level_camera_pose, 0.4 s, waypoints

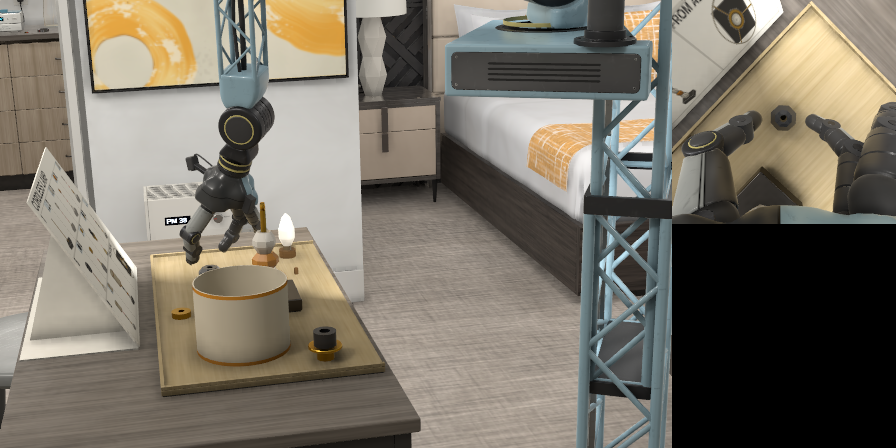R -258 602 1926, -32 91 26, 62 0 79, 59, tips 0 -42 176, 30 123 159, 0 40 178, -30 122 160. Camera 683, -1 28 96, 100 3 0
R435651731468591526562500579059t500500500i500500500m500500500r500500500

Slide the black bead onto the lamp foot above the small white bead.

R435661731468591526562500579060i500503497r500504496
